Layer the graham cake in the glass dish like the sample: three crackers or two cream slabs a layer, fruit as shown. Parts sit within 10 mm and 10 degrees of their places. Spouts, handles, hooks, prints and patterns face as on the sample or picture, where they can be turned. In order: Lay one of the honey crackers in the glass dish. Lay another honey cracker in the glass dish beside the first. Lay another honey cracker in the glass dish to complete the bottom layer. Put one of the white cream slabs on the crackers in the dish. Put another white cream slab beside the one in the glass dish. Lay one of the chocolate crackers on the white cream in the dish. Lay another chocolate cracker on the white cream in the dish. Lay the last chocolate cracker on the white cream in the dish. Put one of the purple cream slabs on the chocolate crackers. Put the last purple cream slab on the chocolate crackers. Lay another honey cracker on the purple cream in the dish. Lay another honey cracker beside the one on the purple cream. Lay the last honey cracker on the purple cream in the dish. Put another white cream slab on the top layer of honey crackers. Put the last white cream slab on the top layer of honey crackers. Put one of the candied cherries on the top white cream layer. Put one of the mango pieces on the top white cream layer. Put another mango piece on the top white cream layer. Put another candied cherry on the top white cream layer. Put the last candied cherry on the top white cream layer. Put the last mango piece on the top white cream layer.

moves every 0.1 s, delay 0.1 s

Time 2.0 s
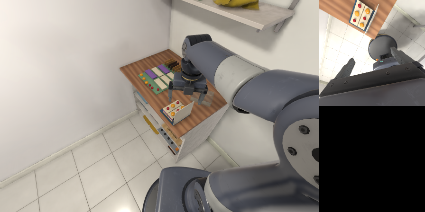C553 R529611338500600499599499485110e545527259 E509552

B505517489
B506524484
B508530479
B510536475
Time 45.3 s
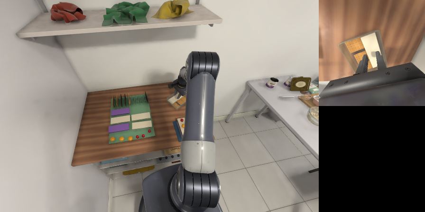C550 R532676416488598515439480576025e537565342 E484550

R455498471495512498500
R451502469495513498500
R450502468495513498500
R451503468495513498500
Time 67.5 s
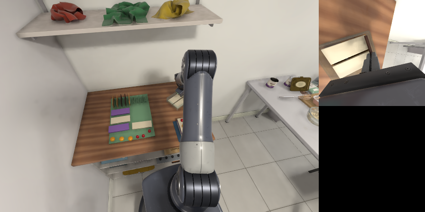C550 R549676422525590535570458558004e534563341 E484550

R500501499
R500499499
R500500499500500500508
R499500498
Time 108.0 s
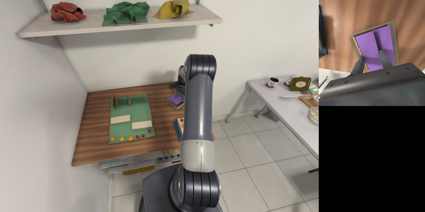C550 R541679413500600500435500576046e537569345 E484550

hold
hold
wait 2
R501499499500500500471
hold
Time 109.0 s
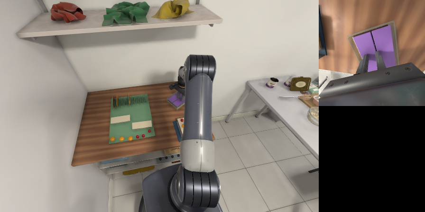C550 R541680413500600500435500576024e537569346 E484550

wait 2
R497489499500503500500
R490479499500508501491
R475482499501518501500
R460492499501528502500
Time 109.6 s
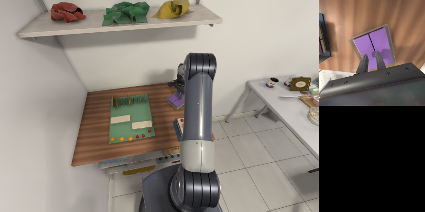C550 R537674413499600500443499582024e536567344 E484550

R453496499500533502500
R453497498500534503500
R454497499501534503500
R453497499501534503500
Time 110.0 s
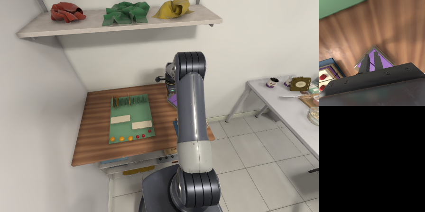C550 R515673413497600503495497600015e524565342 E484550

R453497499501534502500
R453497499500535502500
R453497499500535503500
R454497499501534503500
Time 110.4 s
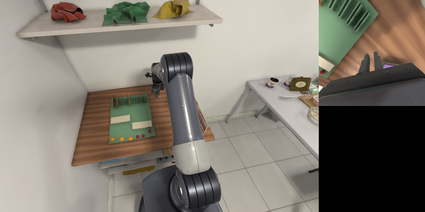C550 R497672413497600505540497592015e516566342 E484550

R455497499501534503500
R454497499501534503500
R454497499501534503500
R453498498501534502500
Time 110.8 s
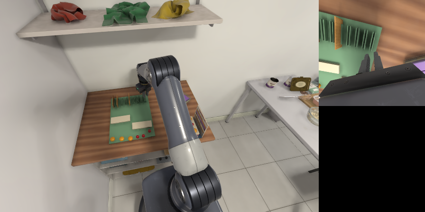C550 R476671413497600508580498560015e506568340 E484550

R451500498500531502500
R449504499500526502500
R458506499501516502500
R469506499501507501500
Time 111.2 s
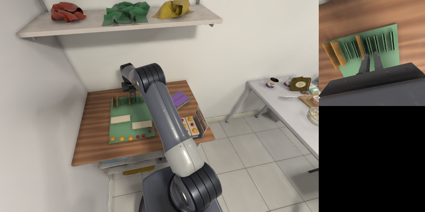C550 R455672412498600510597499522015e495575340 E484550

R485503500
hold
R502499499500500501500
hold
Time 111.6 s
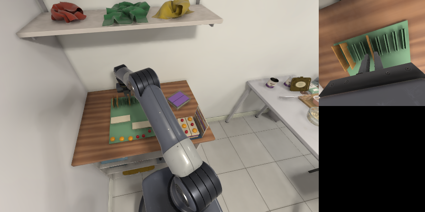C550 R449674412498599510598500519015e490580340 E484550

hold
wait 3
R502499500
hold
hold
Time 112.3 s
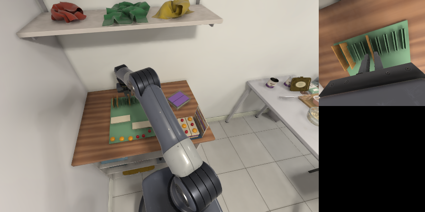C550 R449674412498599510598500519015e490580340 E484550

hold
R501503499
R500507498500501500500
R500510498
R501510499
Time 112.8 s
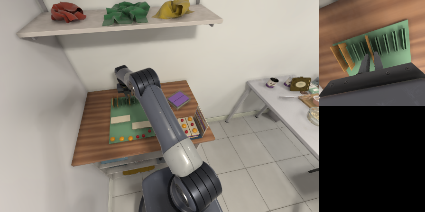C550 R449676412498599510598500518015e490580340 E484550

R501509500
R501507500
R501504499
hold
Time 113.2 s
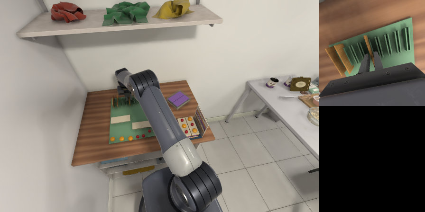C550 R449680412498599510598500518015e489583341 E484550

hold
R501499499500500500492
hold
hold
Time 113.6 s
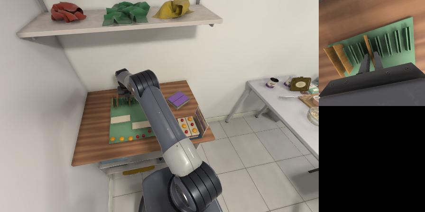C550 R449680412498599510598500518011e489583341 E484550

R501499500
R501499500500500500497
hold
R501499499500500500504
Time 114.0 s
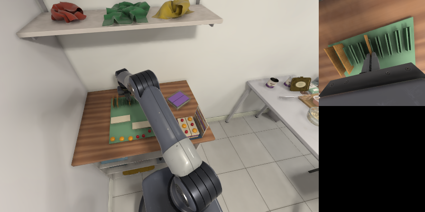C550 R449680412498599510598500518002e489583341 E484550

hold
hold
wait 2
R501486500
R502473500
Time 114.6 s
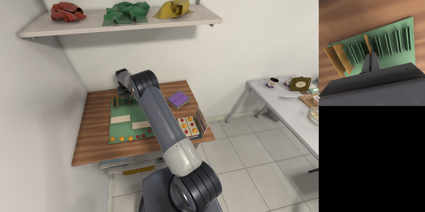C550 R449678412498599510598500518003e489582341 E484550

R506466500501499500500
R513469500501498498500
R532480502502495496500
R552493504503491493500
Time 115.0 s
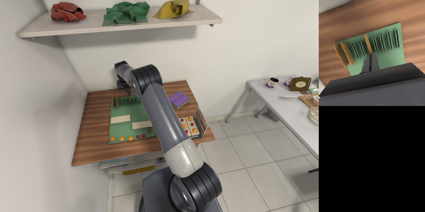C550 R456667413501599512597497522003e494573338 E484550

R562499505504489492500
R562500505504489491500
R562500505504490491500
R562501506504490491500
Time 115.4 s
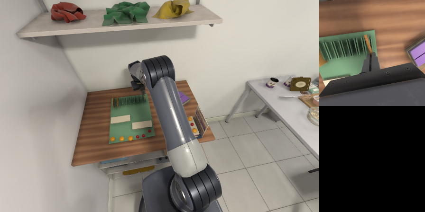C550 R479667415510598518592485536003e502567337 E484550

R563500506504489491500
R562500505504489491500
R562500505504490491500
R562500506505490491500
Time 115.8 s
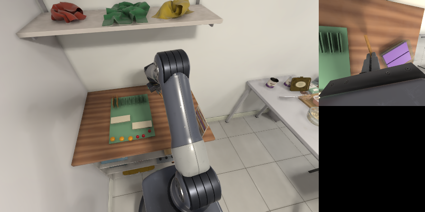C550 R506667417518595526582471549003e512561337 E484550

R562501505504490492500
R561501504503492493500
R560503505502495495500
R555503504502497497500
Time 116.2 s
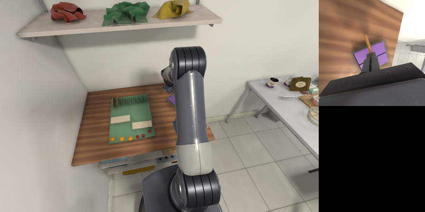C550 R533668420524591534571460557003e524558337 E484550

R545503503
R531502501
R516501500
hold
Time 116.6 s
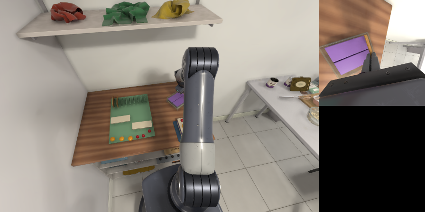C550 R550670422525590535570458558003e533559338 E484550

hold
hold
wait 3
R499499500
hold
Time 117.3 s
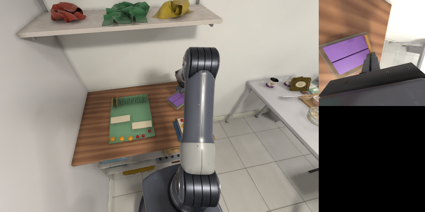C550 R550670422525590535570458558003e534559338 E484550

R500499499
hold
R500500499
R500505499
R501509499
R501510499
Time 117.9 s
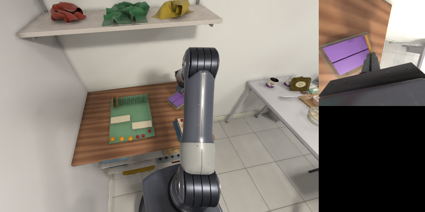C550 R550671422525590535570458558003e534560339 E484550

R500508499500500500506
R500504499
hold
hold
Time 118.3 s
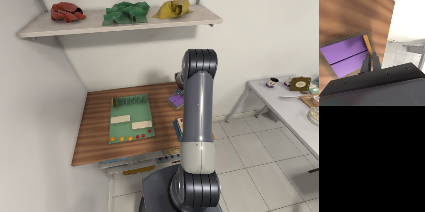C550 R550674422525590535570458558008e534562340 E484550

R500499499500500500508
R499500498
R497501496
R496501496
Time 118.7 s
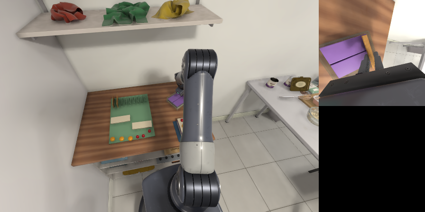C550 R549674421525590535570458558016e534562340 E484550

R496503496
R497507496
R497510496
R497507497
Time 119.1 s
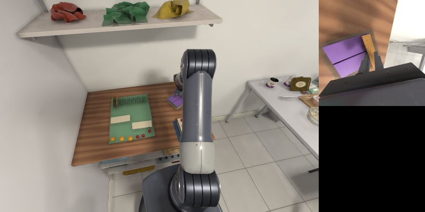C550 R548677420525590535570458558016e533563341 E484550

R496502496
R494499493
R491499492
R494499494
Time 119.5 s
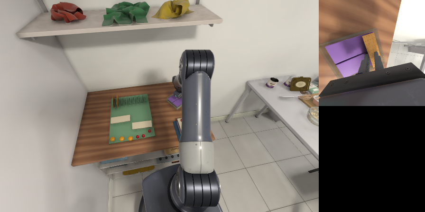C550 R546678418525590535570458558016e532562341 E484550

hold
R500499499
hold
R499498499
R496489499
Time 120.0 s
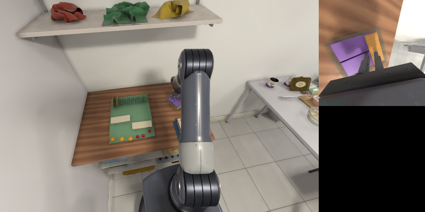C550 R544678417525590535570458558016e531561340 E484550

R489481498499502501500
R469485496498505503500
R450493495498507506500
R439498495497508507500
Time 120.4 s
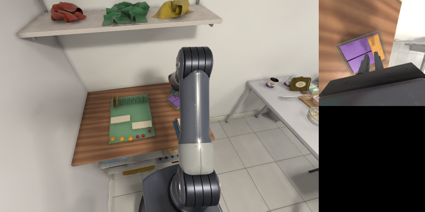C550 R537673416525591533572460556016e527559338 E484550

R437498494497508507500
R437499494497508507500
R438498494497508507500
R438498494496508507500
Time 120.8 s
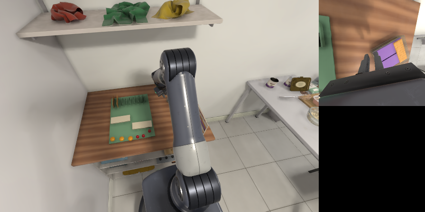C550 R507672414518595525584471547016e512561337 E484550

R438498495497508508500
R438498495497508508500
R439498494497508507500
R438498494497508507500
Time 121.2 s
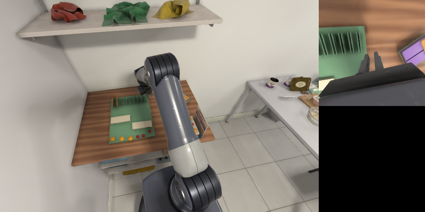C550 R483672412512597519590481538016e503565337 E484550

R438498495497508507500
R439498495497508507500
R439498494497508508500
R440501494497507507500
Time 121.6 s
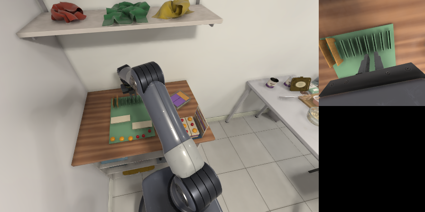C550 R452671410504599513596493526016e489576337 E484550

R444504495498505505500
R455507497499503503500
R469507498
R485504499
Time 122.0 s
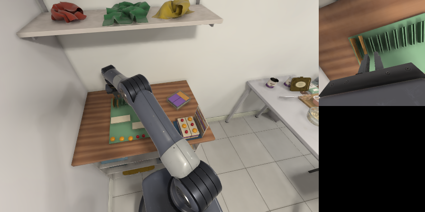C550 R430673408499599510598499519016e480590338 E484550

R496500499
hold
hold
hold
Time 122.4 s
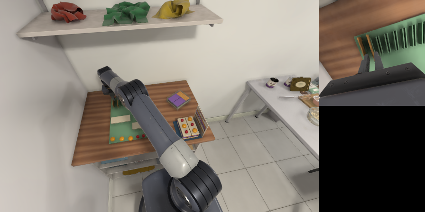C550 R427674408498599510598500519016e479591338 E484550

hold
R502499500
R503499500
hold
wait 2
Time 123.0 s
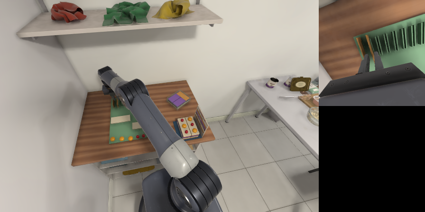C550 R428674408498599510598500519016e479591338 E484550

R501502500
R501506500
R501508500
R501508500
R501508500
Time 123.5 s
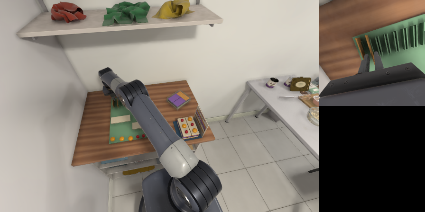C550 R428677408498599510598500519016e479592338 E484550

R502508499
R502505499
hold
hold
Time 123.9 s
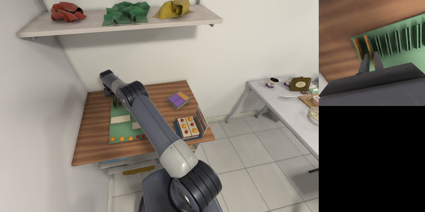C550 R428680408498599510598500519016e479594339 E484550

R501499499500501500490
hold
hold
hold
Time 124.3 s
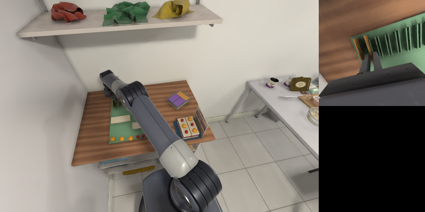C550 R428680408499599510598500518003e479594339 E484550

hold
hold
R501485500
R502471500
R508465499501499500500
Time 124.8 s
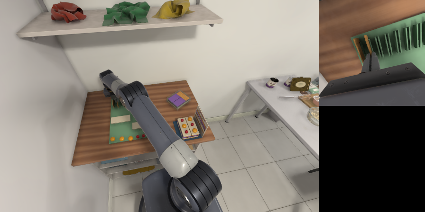C550 R428676408498599510598500518003e479591338 E484550

R517469499501497498500
R537480500502494495500
R556494501503491493500
R566500501504490492500
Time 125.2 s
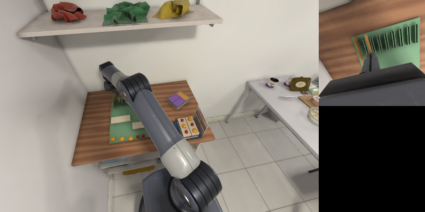C550 R440666408503599513597494525003e487577336 E484550

R566501501504490492500
R567500501504490491500
R566500501504490491500
R566501501504489491500
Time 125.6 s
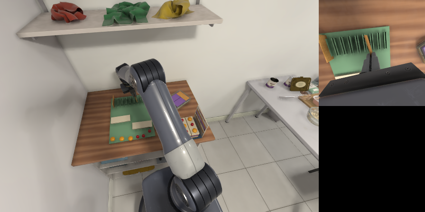C550 R468667409512597520590481539003e498564334 E484550

R566501501504489491500
R565500501504490491500
R565500501504491492500
R565500501503491492500
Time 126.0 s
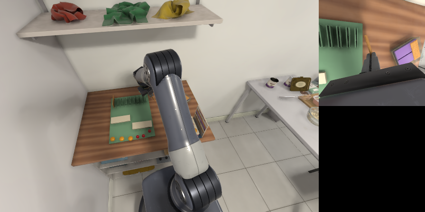C550 R496667410520594528580467551003e510557332 E484550

R565501501503492493500
R563503500503494495500
R559503500502496496500
R548503500
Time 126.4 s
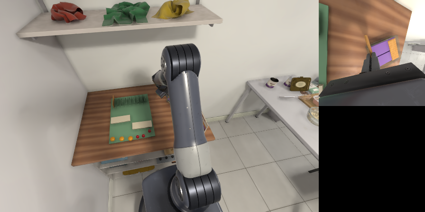C550 R524669411524591535570459558003e522554332 E484550

R535503500
R518501500
R506500499
hold
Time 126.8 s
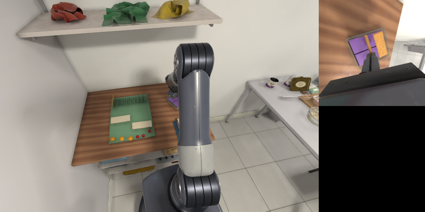C550 R536670411525590535569458559003e527554333 E484550

hold
hold
R500499499
R499499499
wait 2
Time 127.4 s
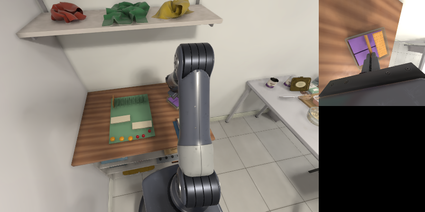C550 R536670411525590535569458558003e526554333 E484550

hold
R508503504
R516507509500499500500
R514510509
R508510506500500500506
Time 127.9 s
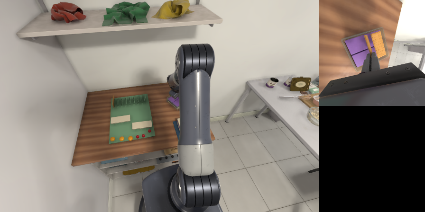C550 R539671413525590535569458559003e528556335 E484550

R503506502
hold
hold
hold
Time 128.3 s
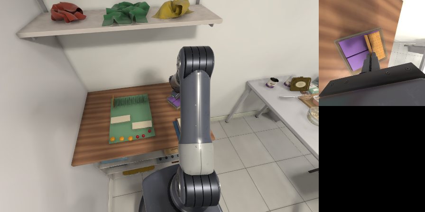C550 R541674414525590535569458559003e529558337 E484550

hold
R500499499500500500507
R499500498
R498501497
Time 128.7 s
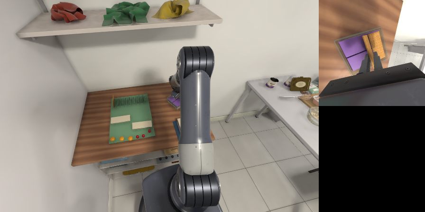C550 R541674414525590535569458559015e529558337 E484550

R497502496
R496503496
R497506497
R498510498
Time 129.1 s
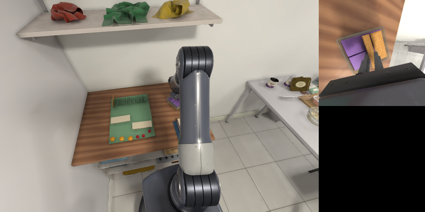C550 R540675413525590535569458559015e528558337 E484550

R498507498
R497502496
R493499493
R490499490
